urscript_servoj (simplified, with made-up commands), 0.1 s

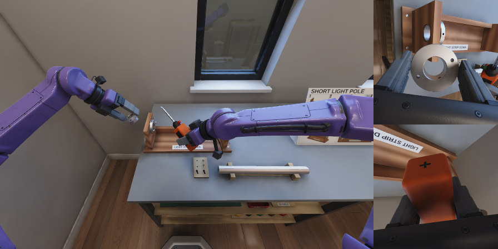R joints 133 34 50 120 -68 -25 35, 481 10 175, 33 60 -73, -77 62 16, 46. L joints 90 65 109 99 80 93 6, 550 237 244, 26 -49 -83, -11 -87 48, 71. Torso joints 687. Base. Head 0 45. Camera 132 0 605, 71 0 -71, 0 -100 0
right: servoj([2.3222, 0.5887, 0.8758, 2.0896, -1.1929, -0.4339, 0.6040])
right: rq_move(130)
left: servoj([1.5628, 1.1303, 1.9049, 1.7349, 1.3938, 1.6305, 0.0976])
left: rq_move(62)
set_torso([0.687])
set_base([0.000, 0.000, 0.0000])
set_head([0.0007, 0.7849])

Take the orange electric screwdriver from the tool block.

right: servoj([2.3896, 0.4817, 0.7804, 2.0953, -1.4877, -0.4072, 0.6729])
right: rq_move(157)
left: servoj([1.5754, 1.1434, 1.8944, 1.7558, 1.3568, 1.6268, 0.0503])
left: rq_move(89)
